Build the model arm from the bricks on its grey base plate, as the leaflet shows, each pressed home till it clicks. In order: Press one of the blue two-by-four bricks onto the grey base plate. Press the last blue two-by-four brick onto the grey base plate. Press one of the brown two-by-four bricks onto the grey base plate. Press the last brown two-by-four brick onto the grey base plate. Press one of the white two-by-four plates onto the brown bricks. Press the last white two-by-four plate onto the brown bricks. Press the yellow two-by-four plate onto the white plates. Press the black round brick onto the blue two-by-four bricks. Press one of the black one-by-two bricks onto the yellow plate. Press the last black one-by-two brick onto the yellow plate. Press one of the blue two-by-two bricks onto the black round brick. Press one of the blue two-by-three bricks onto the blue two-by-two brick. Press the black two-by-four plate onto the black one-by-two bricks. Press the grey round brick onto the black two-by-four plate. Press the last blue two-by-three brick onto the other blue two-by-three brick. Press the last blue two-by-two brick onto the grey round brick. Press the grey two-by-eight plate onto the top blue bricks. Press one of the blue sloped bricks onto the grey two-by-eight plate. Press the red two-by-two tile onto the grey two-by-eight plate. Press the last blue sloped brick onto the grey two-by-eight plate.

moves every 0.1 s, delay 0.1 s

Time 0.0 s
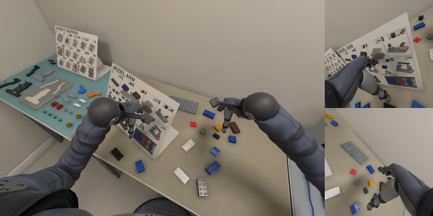C550 R563613330500600500519500598096t515488623i521606624m504606625r487607622l472604602e615598259 L473612324500600500481500402096t515512623i521394624m504394625r487393622l472396602e418622277 E511550

hold
R503494501
R508485502
R514476503
R518469503
R521463504
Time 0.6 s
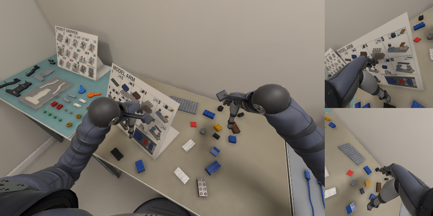C550 R567605331500600500519500598096t515488623i521606624m504606625r487607622l472604602e616595260 L474613324500600500481500402096t515512623i521394624m504394625r487393622l472396602e418622277 E511550

R523460505
R522461505
R520466504e513473503
R516472503e514473500
R513477502e510478500
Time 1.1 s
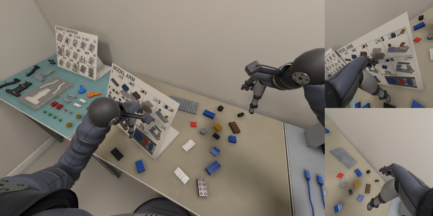C550 R579585334500600500519500598096t515488623i521606624m504606625r487607622l472604602e622583263 L473612324500600500481500402096t515512623i521394624m504394625r487393622l472396602e418622277 E511550

R508486501e506486499
hold
hold
hold
R500497500 L500497500
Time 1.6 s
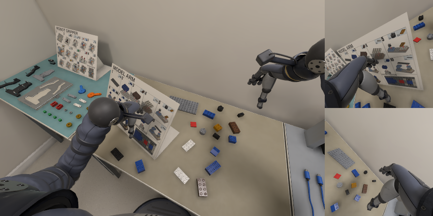C550 R582581334500600500519500598096t515488623i521606624m504606625r487607622l472604602e624577263 L474613324500600500481500402096t515512623i521394624m504394625r487393622l472396602e418622277 E511550

R500490500e500490500 L500490500e500491501
R500482500e500481500 L500482500e500482500
R500476500e500477501 L500476499e501478501
R499474499e500477502 L500474499e503478504
R500476500e500478501 L500476500e501479503
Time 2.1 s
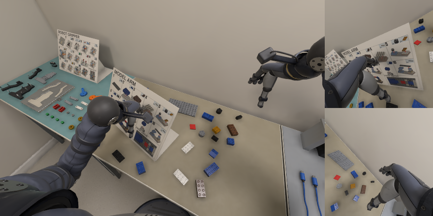C550 R582579334500600500519500598096t515488623i521606624m504606625r487607622l472604602e624577263 L474611324500600500481500402096t515512623i521394624m504394625r487393622l472396602e419623278 E511550

R500480500e500480500 L500480500e499480500
R500485500e500483498 L500485500e497481495
Re501489497 Le496488493
hold
R500500500 L500500500
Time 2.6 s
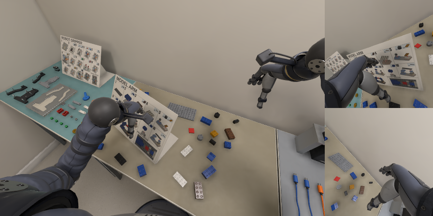C550 R582581334500600500519500598096t515488623i521606624m504606625r487607622l472604602e624577263 L474613324500600500481500402096t515512623i521394624m504394625r487393622l472396602e418622277 E511550

hold
hold
hold
B500500503
B500500509
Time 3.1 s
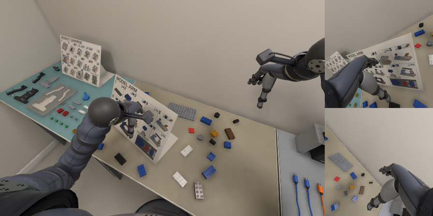C550 R582580334500600500519500598096t515488623i521606624m504606625r487607622l472604602e624577263 L474612324500600500481500402096t515512623i521394624m504394625r487393622l472396602e418622277 E511550

B500500516
B500500523
L498500500 B500500530
R498500500 B500500536
L499500500 B500500542
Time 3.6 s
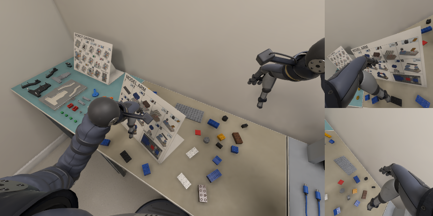C550 R581580334500600500519500598096t515488623i521606624m504606625r487607622l472604602e625577261 L473612324500600500481500402096t515512623i521394624m504394625r487393622l472396602e419622278 E511550

R499499500 B500500548
B500500553
B500500558
R499500500 L499500500 B500500563
B500500567
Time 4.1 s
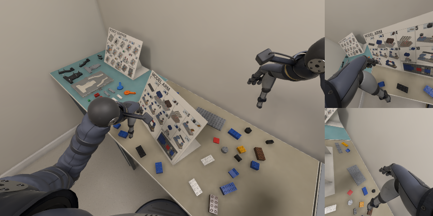C550 R581580334500600500519500598096t515488623i521606624m504606625r487607622l472604602e625577260 L473612324500600500481500402096t515512623i521394624m504394625r487393622l472396602e419622279 E511550

B500500571
B500500575
B500500578
B500500580
R499499500 B500500581
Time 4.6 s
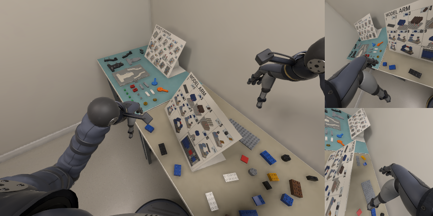C550 R581580334500600500519500598096t515488623i521606624m504606625r487607622l472604602e625577259 L473613324500600500481500402096t515512623i521394624m504394625r487393622l472396602e420622280 E511550

B500500583
R500500500 B500500584
R500500500 B500500584
B500500583
B500500583
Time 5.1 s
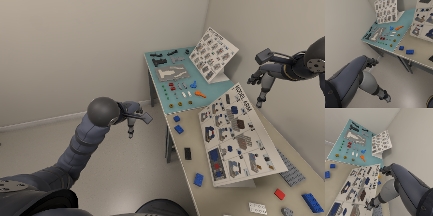C550 R581580335500600500519500598096t515488623i521606624m504606625r487607622l472604602e626577259 L473613324500600500481500402096t515512623i521394624m504394625r487393622l472396602e420622280 E511550

B500500581
B500500579
B500500576
B500500573
B500500569
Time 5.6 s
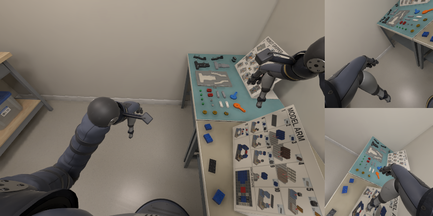C550 R581580335500600500519500598096t515488623i521606624m504606625r487607622l472604602e625577260 L473613324500600500481500402096t515512623i521394624m504394625r487393622l472396602e420622279 E511550

B500500565
B500500561
B500500556
R501500499 B500500550
B500500544
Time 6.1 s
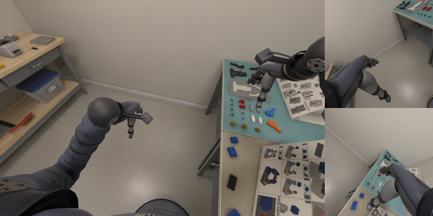C550 R581580335500600500519500598096t515488623i521606624m504606625r487607622l472604602e625577261 L473613324500600500481500402096t515512623i521394624m504394625r487393622l472396602e419622279 E511550

B500500538
B500500532
B500500526
R501500499 B500500519
B500500512
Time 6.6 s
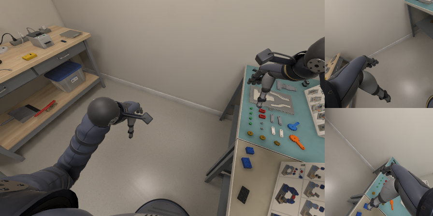C550 R581580334500600500519500598096t515488623i521606624m504606625r487607622l472604602e625577262 L473613324500600500481500402096t515512623i521394624m504394625r487393622l472396602e418622278 E511550

L502499499
B501500498
L501500500 B504500490
R501500500 B508500481
B511500473
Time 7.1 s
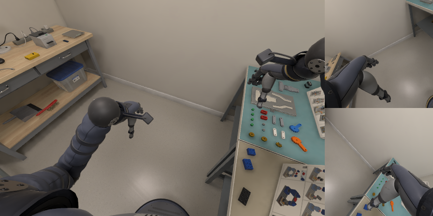C550 R581580334500600500519500598096t515488623i521606624m504606625r487607622l472604602e624577264 L474612325500600500481500402096t515512623i521394624m504394625r487393622l472396602e418622277 E511550

R502501501 B514500466
B517499458
L501500500 B519499451
B522499446
B525499440
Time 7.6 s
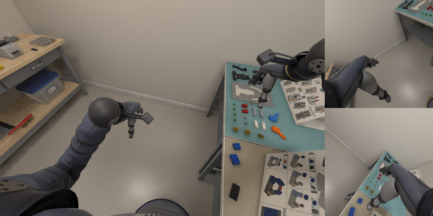C550 R582580334500600500519500598096t515488623i521606624m504606625r487607622l472604602e624577264 L474613324500600500481500402096t515512623i521394624m504394625r487393622l472396602e417622275 E511550

R501500500 L501500501 B527498434
B529498429
B531498427
B532498424
B532497420
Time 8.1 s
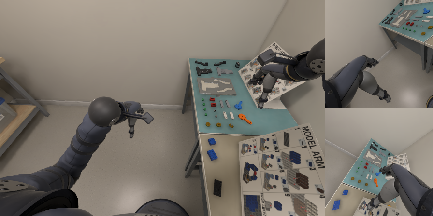C550 R582580334500600500519500598096t515488623i521606624m504606625r487607622l472604602e623577264 L474613324500600500481500402096t515512623i521394624m504394625r487393622l472396602e416622273 E511550

B533497419
L501499499 B533497420
B533497420
B533497420
B533497423
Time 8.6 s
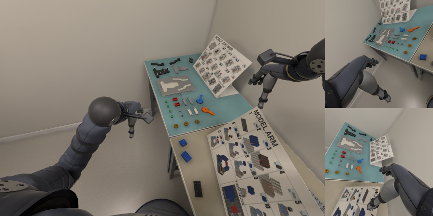C550 R582580334500600500519500598096t515488623i521606624m504606625r487607622l472604602e623577264 L474612324500600500481500402096t515512623i521394624m504394625r487393622l472396602e416622273 E511550

B532498425
B530498429
B528498431
B526498436
B524498442
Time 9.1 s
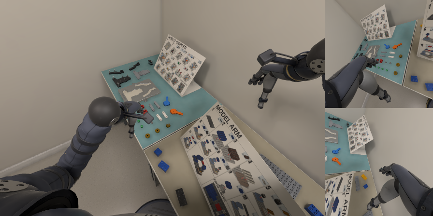C550 R582580334500600500519500598096t515488623i521606624m504606625r487607622l472604602e623577264 L474612324500600500481500402096t515512623i521394624m504394625r487393622l472396602e417622274 E511550

B521498449
B518499455
L499500499 B516499462
R498499499 B513499468
L499500499 B509499476
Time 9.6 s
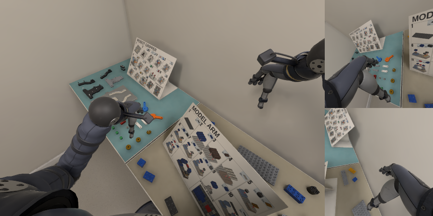C550 R582580334500600500519500598096t515488623i521606624m504606625r487607622l472604602e624577263 L474612324500600500481500402096t515512623i521394624m504394625r487393622l472396602e417622276 E511550

R499500500 B506499484
R498499500 L498499498 B503499492
hold
hold
R500500499
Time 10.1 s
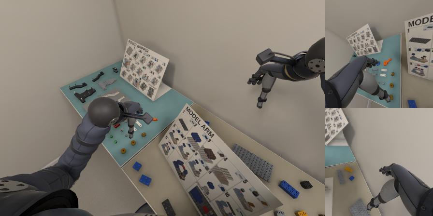C550 R581580334500600500519500598096t515488623i521606624m504606625r487607622l472604602e624577263 L473612324500600500481500402096t515512623i521394624m504394625r487393622l472396602e418622277 E511550

hold
hold
hold
hold
B500500500
E489502
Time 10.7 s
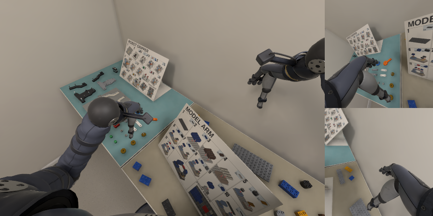C550 R581580334500600500519500598096t515488623i521606624m504606625r487607622l472604602e624577263 L473612324500600500481500402096t515512623i521394624m504394625r487393622l472396602e418622277 E511550

E465507
E432514
E400521
E376526
E364529
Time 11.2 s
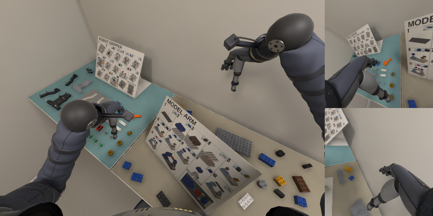C553 R554579351500600500495500600096t515488623i521606624m504606625r487607622l472604602e613576292 L452611316500600500505500400096t515512623i521394624m504394625r487393622l472396602e409621257 E497553

E366528
E382525
E411519
E446511
hold
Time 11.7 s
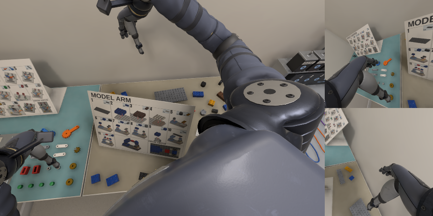C561 R467577361500600500434500575096t515488623i521606624m504606625r487607622l472604602e549573351 L409609269500600500566500425096t515512623i521394624m504394625r487393622l472396602e412618196 E459561

hold
hold
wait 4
Rr500499500
Ri501500500m501500500r500480501l501492504
Ri502500500m502500500r501448487l503463506
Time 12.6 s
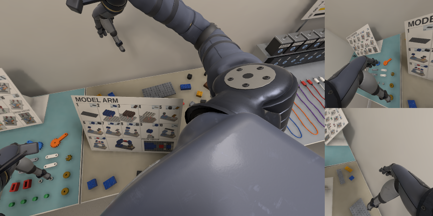C562 R455576357500600500427500569096t515488623i521606624m504606625r487606622l472604602e539573355 L406608261500600500573500431096t515512623i521394624m504394625r487393622l472396602e415618189 E454562

Ri502500500r502437457l507439486
Rr502458447l506447460
Rr502486461l505473456
Rr501499487l501496474
Rr500500498l500500491
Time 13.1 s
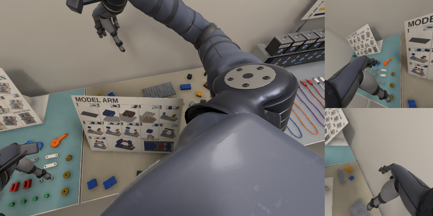C562 R455576357500600500427500569096t515488623i523606624m506606625r490540571l479538572e539573355 L406608261500600500573500431096t515512623i521394624m504394625r487393622l472396602e415618189 E454562

R501501500t500504501i501493501m500496500r500500497l500501495
R507507501500502500500t500512501i501485501m500488500
R515515503500503500500i500486501m500488500
R523523505500505500500t500513500i500489500m500488500l500500499
R529529507500506500500t500512500i500489500m500488500
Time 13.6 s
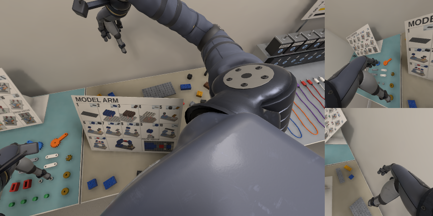C562 R458580358500600500429500570081t515498624i524592626m506596625r490540566l479539560e543574354 L406608261500600500573500431096t515512623i521394624m504394625r487393622l472396602e416618189 E454562

R532533507500507500500t500513500i500489500m500488500
R534535507500508500500t500512500i500495500m500488500
R534536507500508500500t500505500i500495500m501495500
R534536508500508500500t500503500m501496500
R535535508500509500500t500503500
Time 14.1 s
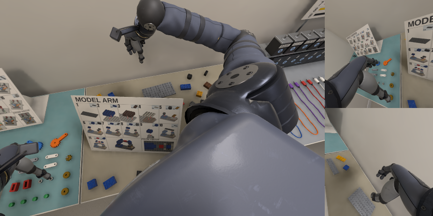C562 R476598362500600500439500580050t515515624i524580626m506579625r490540566l479539560e568574348 L406608261500600500573500431096t515512623i521394624m504394625r487393622l472396602e415618189 E454562

R535535508500509500500t501516498i499492499m500491498r500501498l500500498
R534535508500509500500t500504500i500498500m500497500r500501500l501500500
R534535508500510500500t500497500i500502500m500501500
R534535508500510500500t499492501r500500501l500500501
R535535508500510500500
